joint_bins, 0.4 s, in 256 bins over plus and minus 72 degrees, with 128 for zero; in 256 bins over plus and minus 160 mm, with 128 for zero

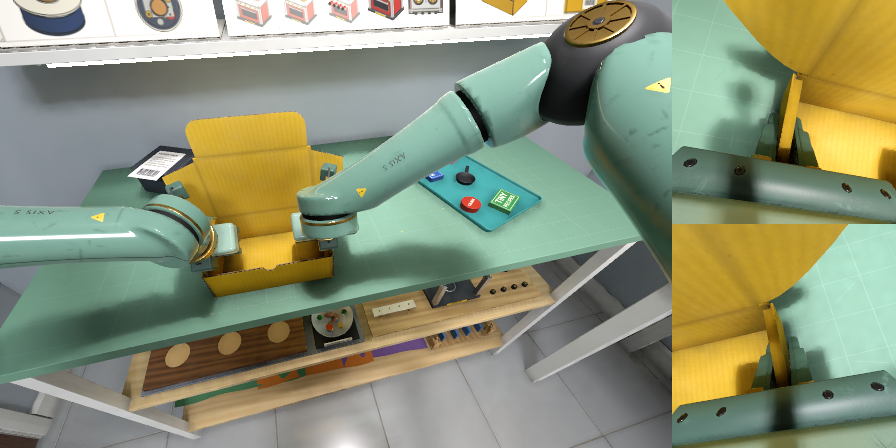R joints 121 12 -129 106 -138 68 -90, 558 -64 22, 56 -3 -83, -1 -100 3, 14. L joints 107 36 -113 115 73 -81 116, 552 144 22, 55 1 -83, 1 -100 -1, 15. Torso joints 251. Base. Head -11 46. Camera 179 -16 437, 68 -14 -72, -20 -98 0

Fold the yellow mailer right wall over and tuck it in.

128 128 128 128 128 128 128 31 128 128 128 128 128 128 128 34 128 128 128 128 128 128
